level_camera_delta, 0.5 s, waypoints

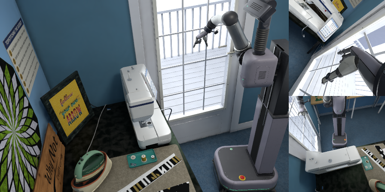R 348 750 1695, 0 100 0, -100 0 2, 61, tips 13 -11 103, 13 89 104, 5 37 63, -9 33 56. Base. Camera 1127, -6 57 82, 99 10 0

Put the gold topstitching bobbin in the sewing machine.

R498499497500500500499t500500500i501500500m500499500r500500500 B549579559
